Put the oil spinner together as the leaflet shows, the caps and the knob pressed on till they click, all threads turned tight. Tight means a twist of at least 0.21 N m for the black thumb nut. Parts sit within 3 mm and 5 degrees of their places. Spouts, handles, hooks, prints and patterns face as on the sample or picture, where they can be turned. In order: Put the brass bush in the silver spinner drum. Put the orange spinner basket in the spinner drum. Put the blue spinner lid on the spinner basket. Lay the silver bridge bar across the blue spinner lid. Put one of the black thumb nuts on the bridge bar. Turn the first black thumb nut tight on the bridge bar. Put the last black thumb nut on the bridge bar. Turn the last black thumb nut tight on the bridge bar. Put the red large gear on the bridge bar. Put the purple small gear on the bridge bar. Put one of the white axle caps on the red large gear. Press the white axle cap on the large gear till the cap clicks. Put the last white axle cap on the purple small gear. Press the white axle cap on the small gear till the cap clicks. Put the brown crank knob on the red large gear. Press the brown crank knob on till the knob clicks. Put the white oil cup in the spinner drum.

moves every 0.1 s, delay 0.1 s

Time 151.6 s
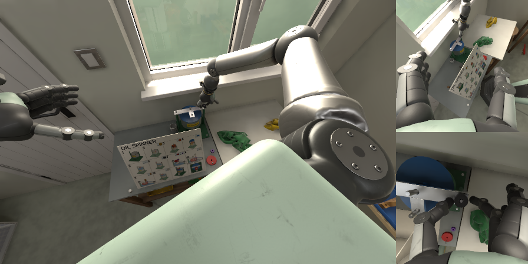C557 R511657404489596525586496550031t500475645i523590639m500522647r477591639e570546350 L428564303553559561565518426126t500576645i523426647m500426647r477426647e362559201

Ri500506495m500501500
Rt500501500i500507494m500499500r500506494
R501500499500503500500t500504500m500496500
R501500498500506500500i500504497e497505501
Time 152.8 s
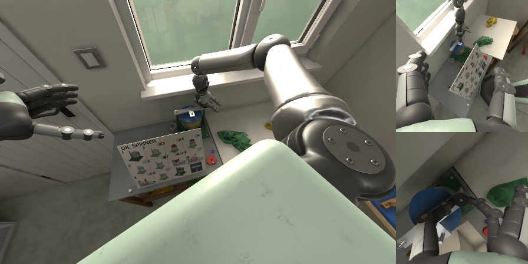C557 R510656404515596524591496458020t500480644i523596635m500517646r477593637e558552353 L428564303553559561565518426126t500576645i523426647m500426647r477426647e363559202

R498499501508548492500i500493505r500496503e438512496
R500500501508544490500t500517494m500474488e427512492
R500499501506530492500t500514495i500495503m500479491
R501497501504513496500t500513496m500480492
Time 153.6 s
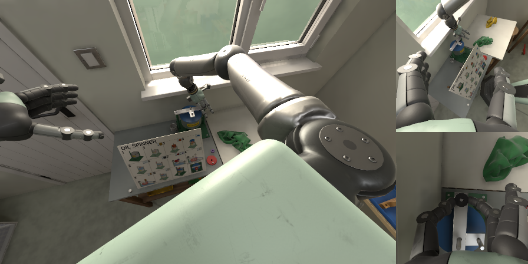C557 R510656404542590514538497408020t500480644i523585643m500518646r477589640e527558350 L428564303553559561565518426126t500576645i523426647m500426647r477426647e363559201

R502499499t500514495i500500499
Ri500501499
Ri500500499
R502499499i500497502
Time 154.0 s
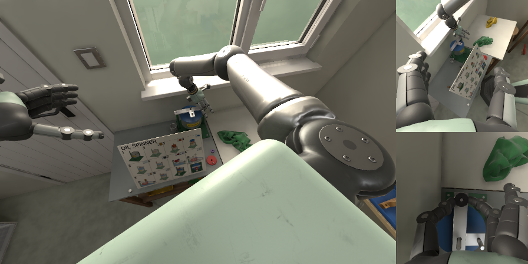C557 R510656404542590514538497408020t500480644i523584643m500518646r477589640e527558350 L428564303553559561565518426126t500576645i523426647m500426647r477426647e363559201

hold
Ri500496502
Ri500499500
R502499499500499500500t500508497m500487495
R502498499500497500500t500501500i500502499m500498500
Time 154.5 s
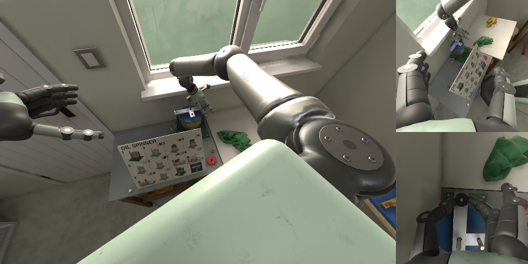C557 R510657404542590514538497408020t500480644i523580645m500518646r477589640e527558350 L428564303553559561565518426126t500576645i523426647m500426647r477426647e363559201

R503497499500493500500t500499500m500501500
R503497499500488501500
R503498499497480504500t500499500m500501500
R503498498492468510500
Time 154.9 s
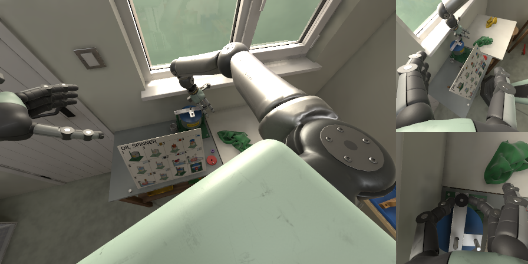C557 R510656404540590518548497412024t500478645i523582644m500520647r477589640e531556351 L428564303553559561565518426126t500576645i523426647m500426647r477426647e363559201

R504497498489457512500t500497500m500502500
R504498497492450507500t500497499m500502499
R504500497496448502500m500502499e543494498
R503500497499447501500i500505497m500502500r500503498e542501496
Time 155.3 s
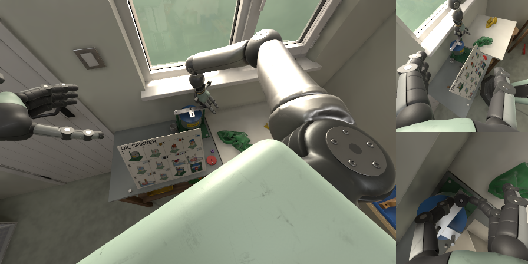C557 R510655404517596524589496454028t500475645i523582644m500521646r477589640e552548353 L428564303553559561565518426126t500576645i523426647m500426647r477426647e362559201

R503500499499447501500t500500501i500513492r500506495
R503501500499447500500t500500501i500513492r500506496
R502501502500456501500i500513491
R502501501500476501500i500510493m500501500r500510492
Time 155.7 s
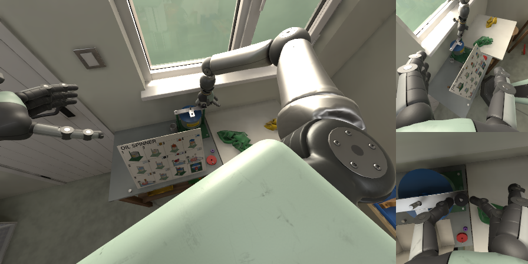C557 R511656404493596527592496539031t500475645i523593637m500523646r477592638e571547350 L428564303553559561565518426126t500576645i523426647m500426647r477426647e362559202

R501500499500493500500
hold
hold
R501501499500502500500t500502500i500502498m500498500r500504496
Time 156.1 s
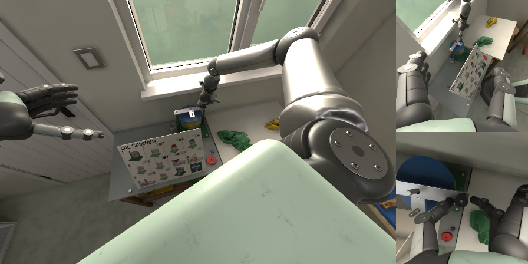C557 R511656404489596526586496550031t500475645i523600632m500524646r477599632e572547350 L428564303553559561565518426126t500576645i523426647m500426647r477426647e362559202

R501501499500505500500t500505500m500496500
R501501498500510500500m500496500
R501501498500516499500i500503497m500496500
R500501498500531499500t500504499i500502498m500494498r500503497
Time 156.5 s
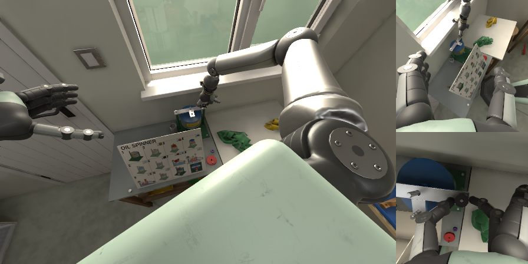C557 R511656404490596526590497544026t500478645i523600632m500521646r477599632e571547350 L428564303553559561565518426126t500576645i523426647m500426647r477426647e362559202

R498501498501545499500t500511496i500499500m500483494r500501499
R498500500501552499500t500518493i500497503m500473488r500498502
R497500501501554499500t500518492i500495504m500472487r500495504
R497499502504554498500t500519492i500495504m500473487r500494504
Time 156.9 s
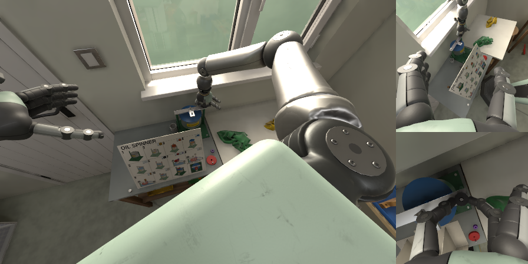C557 R511656404506596527599497488020t500480644i523596635m500517646r477597634e562550353 L428564303553559561565518426126t500576645i523426647m500426647r477426647e362559202

R498499502506553495500i500495504r500494504
R499500502507548492500t500518493i500496503r500495503e437513497
R501500502508545489500i500497502r500493504e423509491
R502499502507531491500
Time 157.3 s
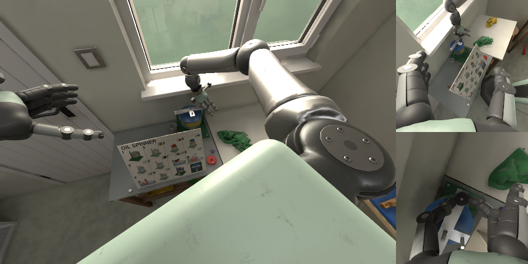C557 R509657404530594519563496423019t500481643i523591639m500517646r477590639e541556353 L428564303553559561565518426126t500576645i523426647m500426647r477426647e363559202

R503498501504514495500r500493504
Ri500499501r500494503
hold
hold
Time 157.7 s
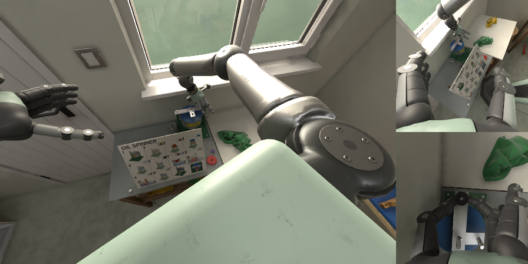C557 R510657404542590514539496408019t500481644i523589640m500517646r477583643e527558350 L428564303553559561565518426126t500576645i523426647m500426647r477426647e363559202

R501499499500500500500t500517494m500474488r500497501
hold
R502499499
hold
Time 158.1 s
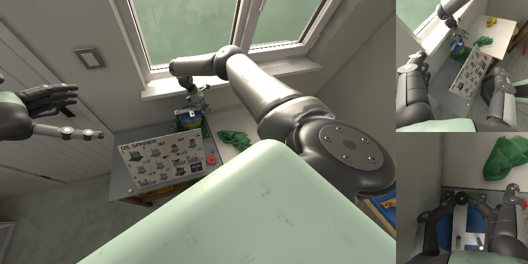C557 R509657404541590514540496408019t500481644i523587641m500517646r477578645e526558350 L428564303553559561565518426126t500576645i523426647m500426647r477426647e363559201

hold
R501499499500500500500
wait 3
R504498499501498500500t500511496m500482493
R505498500501495500500t500503499m500496499
R505497500500491500500t500499500i500501500m500501500
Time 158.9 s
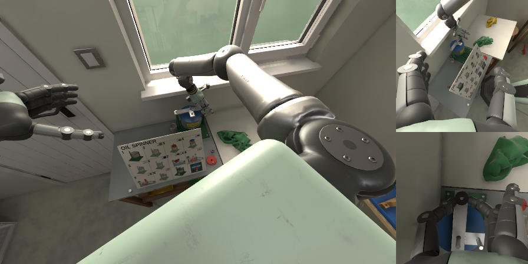C557 R509657404541590515541496409019t500481644i523587641m500517646r477578645e527557350 L428564303553559561565518426126t500576645i523426647m500426647r477426647e363559201

R505497499499485501500
R506497499494472507500t500499500
R506497499489459512500m500499499
R506498498490452509500t500497499i500499501m500501499
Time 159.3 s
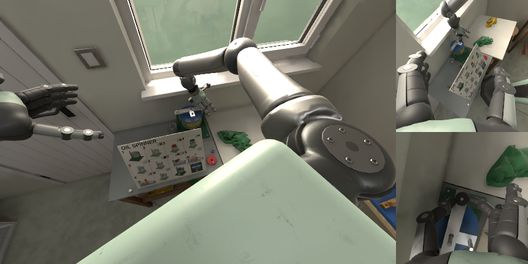C557 R510656404533592521563495422024t500479645i523587641m500521646r477578645e539552353 L428564303553559561565518426126t500576645i523426647m500426647r477426647e363559201

R505499497495448504500i500500501e548493499
R503500496498446502500i500499501m500502500e546500496
R502500497499447501500e542502494
R503500500500446501500
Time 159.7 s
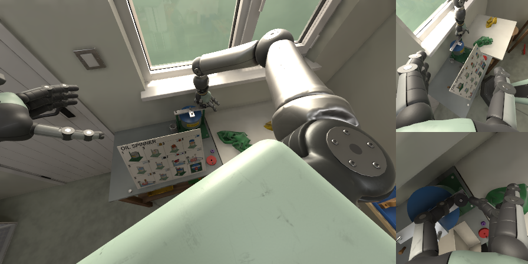C557 R511656403508596527599496485028t500476644i523587641m500521645r477578645e560549352 L428564303553559561565518426126t500576645i523426647m500426647r477426647e362559201

R502501502500450501500i500502499r500503499
R502502501500470500500t500499501i500507495m500501501r500512493
R501500500500489500500r500512493
Rr500510494
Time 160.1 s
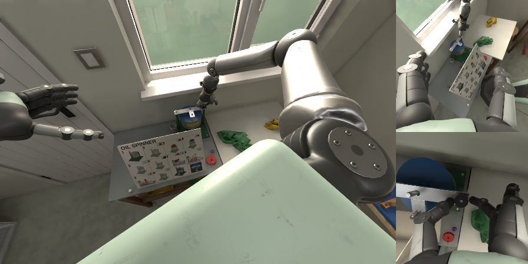C557 R511656404490596526587496549028t500476644i523588641m500522646r477582643e571548350 L428564303553559561565518426126t500576645i523426647m500426647r477426647e362559202

Ri500506496
Rt500499501
R501500498500501500500t500500501i500511491m500499500r500512491
R501500498500504500500t500503501m500495500
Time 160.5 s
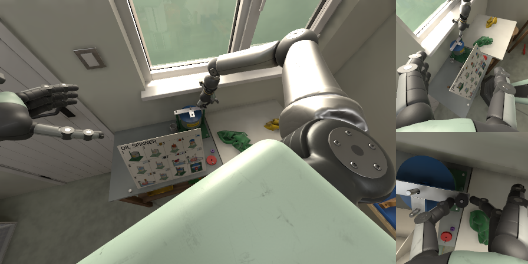C557 R511656404489596525586496551029t500476644i523594636m500523646r477591638e572548350 L428564303553559561565518426126t500576645i523426647m500426647r477426647e363559202

R501499498500507500500t500504500
R501499498500510499500t500502500i500502498m500497500
R501500498500516499500t500509497i500499501m500487495r500498502
R499500498500531500500t500515494i500495504m500478490r500494505
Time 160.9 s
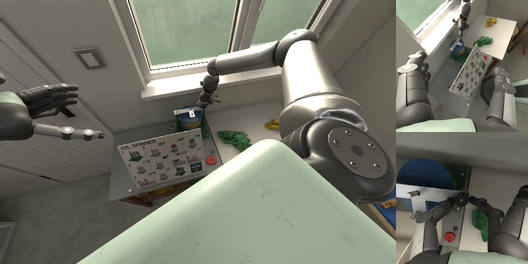C557 R511656404491596526590497543025t500477645i523602630m500520647r477602629e571548350 L428564303553559561565518426126t500576645i523426647m500426647r477426647e362559202

R498500498501545500500t500516494i500494505m500478490
R497499500501551499500t500517493i500494505m500478490r500494505
R497499501501553499500t500518493i500494505m500475489r500494505e457508506
R498498501503552498500i500494505r500493505
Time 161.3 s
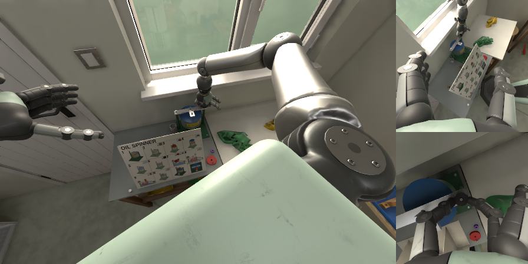C557 R510656403510596526597497476020t500479644i523596635m500517645r477596635e557552353 L428564303553559561565518426126t500576645i523426647m500426647r477426647e362559202

R498498501506551495500t500519493i500493505m500474488r500493504
R499499501508548492500r500493504e437512498
R501499502508544489500r500493504e425510491
R502498502506530491500i500498501r500493504e440508489
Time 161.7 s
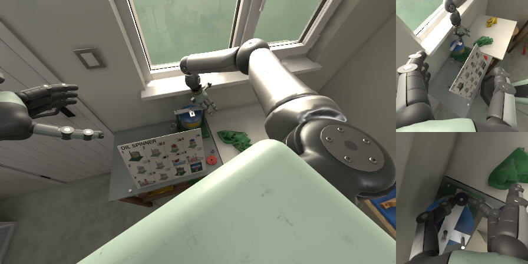C557 R510656404530593519562496422020t500480644i523590639m500517646r477588640e541555353 L428564303553559561565518426126t500576645i523426647m500426647r477426647e363559202

R503497501503514496500i500498501r500493504
R504497500
Rt500517493i500497502m500475488r500496502
R503499499500500500500t500516493i500496502m500476489
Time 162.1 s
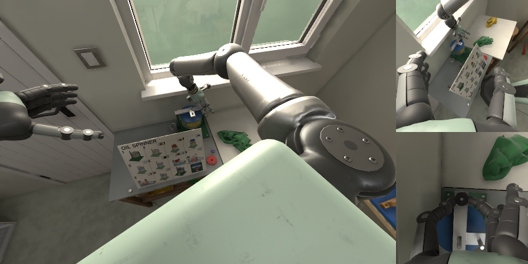C557 R510656404541590513538496408020t500480644i523587641m500517646r477580644e527557350 L428564303553559561565518426126t500576645i523426647m500426647r477426647e363559201

R502499499
hold
Ri500498501r500499500
Ri500497501
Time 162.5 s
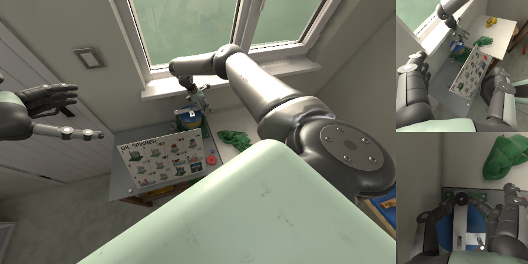C557 R509656404541590513538496407020t500480644i523583643m500517646r477579645e526557350 L428564303553559561565518426126t500576645i523426647m500426647r477426647e363559201

R501499499
hold
Ri500497501
hold
R502498499500499500500t500510496i500499500m500485494
R504497499501497500500t500502499i500501500m500497499
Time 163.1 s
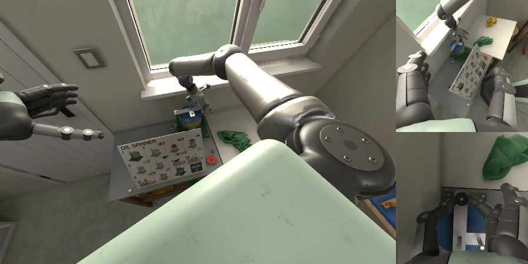C557 R509656404542590513538496407020t500480644i523578645m500517646r477578645e526557350 L428564303553559561565518426126t500576645i523426647m500426647r477426647e363559202

R505497499501493500500t500499500i500502499m500501500
R504497499500489500500
R504496499497481503500t500500499
R505497498492467510500t500499500m500500499
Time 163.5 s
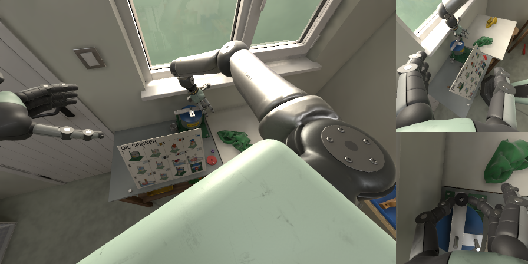C557 R510656404539590518550496413025t500478644i523580644m500520646r477578645e534553352 L428564303553559561565518426126t500576645i523426647m500426647r477426647e363559201

R505498498489456512500t500498500m500501500
R505498497492450508500t500498500e555489501
R504499497497448503500e548500498
R503500497499447501500m500501500e543503496
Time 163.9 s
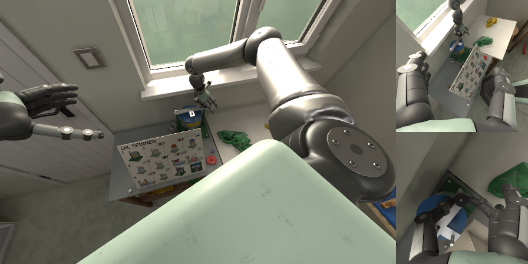C557 R510655404517596523589496454027t500476644i523580644m500520646r477578645e552547353 L428563303553559561565518426126t500576645i523426647m500426647r477426647e362559201

R503500499499448501500
R503501500499447501500i500507497m500502500r500507497
R502501501500455501500i500514492r500514492
R501501501501476500500i500515491r500514492
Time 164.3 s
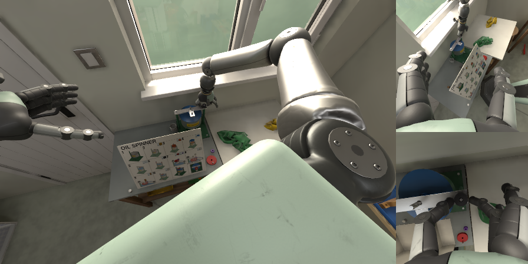C557 R511656404495596527595496530029t500475644i523581643m500521646r477579645e569547351 L428564303553559561565518426126t500576645i523426647m500426647r477426647e363559202

R500500500500492500500r500512492
R500499499
Rt500500501
hold
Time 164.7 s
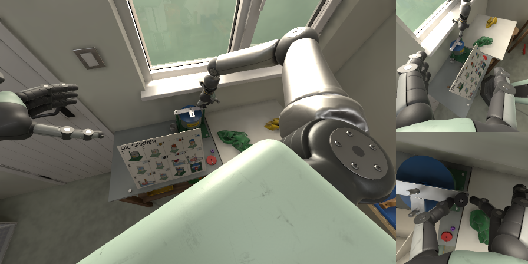C557 R511656404489596525586496550030t500476644i523596635m500523646r477594635e572547350 L428564303553559561565518426126t500576645i523426647m500426647r477426647e363559202

Ri500507494m500499501r500508494
R500499499500503500500t500504500m500496500
R500499499501506500500t500505500
R500499499501510500500t500501500m500498500e498508501
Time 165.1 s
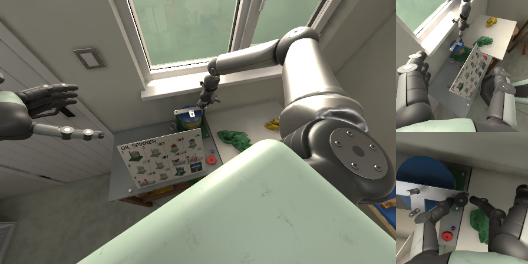C557 R511656404490596525587497549028t500476645i523600631m500522647r477601631e571547350 L428564303553559561565518426126t500576645i523426647m500426647r477426647e362559202

R500499498500518500500t500506498i500499501m500490497r500498502
R499499498500534500500t500514495i500495504m500479491r500495504
R498499498500547500500t500519492i500494505m500473487r500494505
R497498500500552500500t500518493i500494505m500477489r500494505
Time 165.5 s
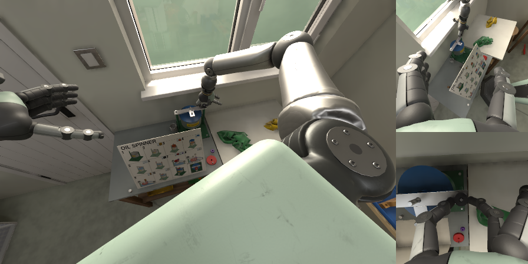C557 R511656404500596528599497511021t500478645i523600631m500517645r477599632e565551352 L428564303553559561565518426126t500576645i523426647m500426647r477426647e362559202

R497498500501553499500t500519492i500494505m500476488r500494505e456506506
R497498501504553497500i500493505r500494505
R498498501507550494500t500518493i500493504r500493505
R499498501508548491500i500493504e434512496
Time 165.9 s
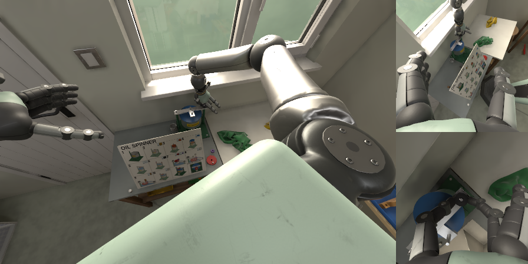C557 R510656404522595522578496438020t500479644i523592637m500517645r477593638e546555353 L428564303553559561565518426126t500576645i523426647m500426647r477426647e363559202

R500498502508542490500i500493504m500475488e427509491
R501497501506526493500t500516494i500493504m500478490r500498501
R502496500503510497500t500518493i500493504m500475488r500498501
Rt500517493i500494503r500497501
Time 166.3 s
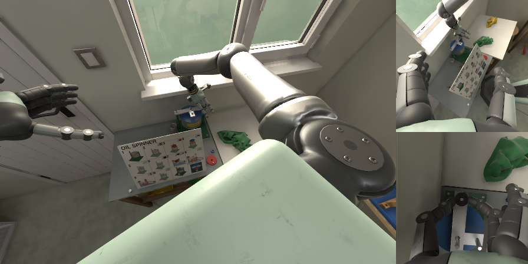C557 R510656404541590515540497408020t500479644i523585641m500517645r477589640e529557350 L428564303553559561565518426126t500576645i523426647m500426647r477426647e363559201

R504497500i500495503r500497502
Rr500496502
R501499498500500500500r500495502
Rr500498501
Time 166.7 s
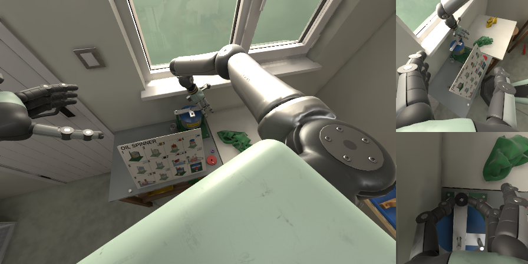C557 R510656404541590514538497408020t500479644i523579645m500517645r477584643e527557350 L428564303553559561565518426126t500576645i523426647m500426647r477426647e363559201

Rr500497501
Rr500496502
R501499498500500500500
hold
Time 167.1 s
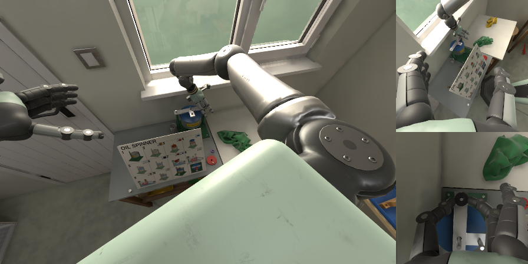C557 R509656404541590514538497407020t500479644i523578645m500517645r477580644e527557350 L428564303553559561565518426126t500576645i523426647m500426647r477426647e363559201

hold
R502499499
Rm500476489
R502498499500498500500t500508498m500488496
R504496499500495500500t500499500m500499500
R504496499500491500500m500501500
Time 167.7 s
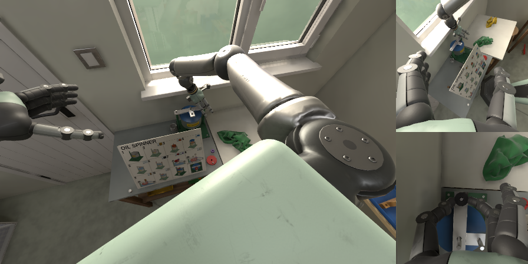C557 R509656404541590514539497408021t500479644i523578645m500517645r477578645e527557350 L428564303553559561565518426126t500576645i523426647m500426647r477426647e363559201

R503496499500488501500
R503497499496477505500t500500499m500500499
R504497499490463511500t500499499m500500499
R505498498489454511500m500500499
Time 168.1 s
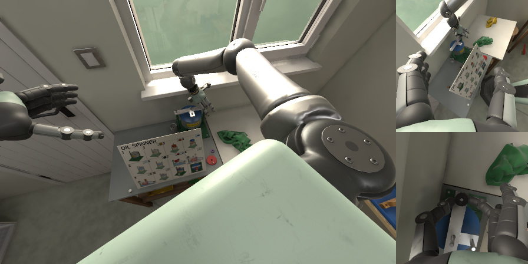C557 R510655404535591520558496418026t500477644i523578645m500520646r477578645e537553352 L428564303553559561565518426126t500576645i523426647m500426647r477426647e363559201

R505499497493449506500t500499500e552491500
R503500497498448502500i500503498m500501500r500503498
R503500498499447501500e540498495
R503500499500447501500i500503499
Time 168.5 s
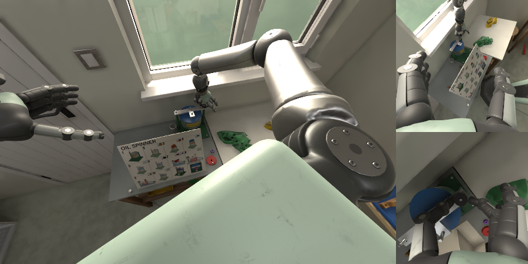C557 R510656403510596526597496478027t500475644i523578645m500520645r477578645e558548353 L428564303553559561565518426126t500576645i523426647m500426647r477426647e362559201

R503501501500447501500i500509496m500502501r500509496
R502501501500461500500t500500501i500514491m500503501r500512493
R501500501500482500500t500499501i500515489r500513492
Ri500511492r500511492
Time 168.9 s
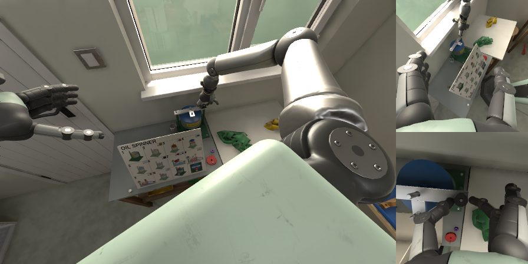C557 R511656404490596526587496549029t500475644i523590639m500522646r477589639e571547350 L428564303553559561565518426126t500576645i523426647m500426647r477426647e362559202

Ri500507495r500508494
Ri500507495r500508493
R501499498500502500500t500504500m500497501r500506495
R501499498500504500500t500505500m500496501
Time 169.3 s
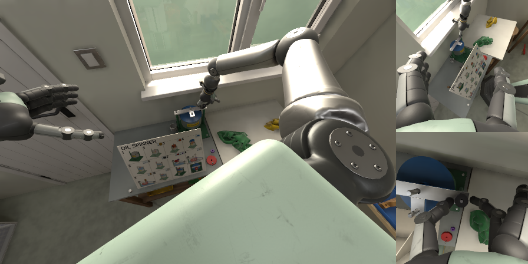C557 R511656404489596526586496550031t500475645i523599632m500523646r477598632e572547350 L428564303553559561565518426126t500576645i523426647m500426647r477426647e363559202

R500499498500508500500t500505500
R500499498500512500500t500502499m500497499
R500499498500524500500t500509497i500498502m500487495r500496504
R499499498500540500500t500516494i500494505m500477490r500494505
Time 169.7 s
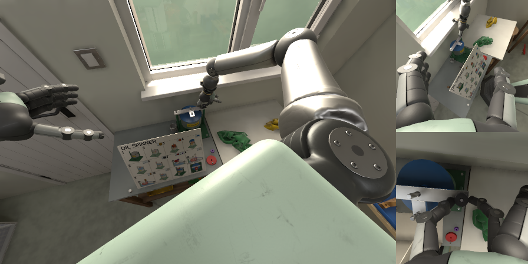C557 R511656404492596526591497540025t500477645i523602629m500520647r477603629e571547350 L428564303553559561565518426126t500576645i523426647m500426647r477426647e362559202

R497499498501550500500t500519492m500475488r500494505
R497498499501553499500t500521492i500494505m500474488r500494505
R497498500502553499500i500494505r500494505
R497498500505552497500i500494505r500493505
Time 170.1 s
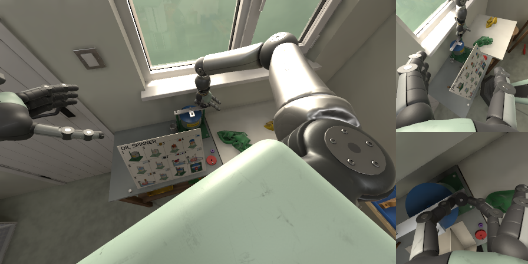C557 R510656403510596526597497475020t500479644i523597634m500517646r477597634e559551352 L428564303553559561565518426126t500576645i523426647m500426647r477426647e362559201

R498498500507550494500t500519493i500494504r500494504e442512500
R499499500508547490500t500518493i500496503m500475489e427510494
R500498501507537490500t500516494i500497502m500477490r500495503e431507489
R501497500504519494500i500496502m500478491r500495503
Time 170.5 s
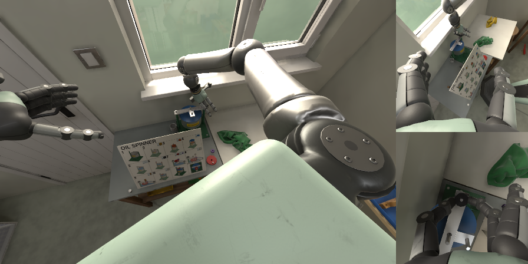C557 R510656404534592517554496416020t500479644i523590639m500517646r477589639e536555352 L428564303553559561565518426126t500576645i523426647m500426647r477426647e363559201

Rt500515494i500499501m500479491r500495503
Rt500514495i500498501m500479491r500496502
Ri500497502m500481492
Rt500508498i500498501m500489496r500499500
